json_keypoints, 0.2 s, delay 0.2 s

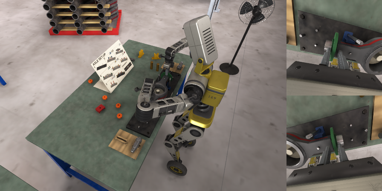R 319 -196 968, -1 -1 -100, -1 -100 1, 24. L 323 186 961, 0 0 -100, 0 -100 0, 24. Base. Camera 12 930 1933, 29 -61 -74, -90 -43 1
{"right": {"points": [319.7, -195.5, 1087.9, 319.1, -174.2, 967.8, 318.5, -218.1, 968.0]}, "left": {"points": [323.6, 185.4, 1080.8, 323.1, 163.6, 960.8, 323.1, 207.5, 960.8]}, "base": [0.0, 0.0, 0.000]}

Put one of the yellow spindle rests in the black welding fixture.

{"right": {"points": [345.9, -234.0, 1126.4, 354.6, -197.3, 1005.0, 341.3, -280.1, 1008.0]}, "left": {"points": [323.3, 185.8, 1087.0, 323.0, 164.0, 967.0, 323.0, 207.9, 967.1]}, "base": [0.1, -0.1, 0.000]}
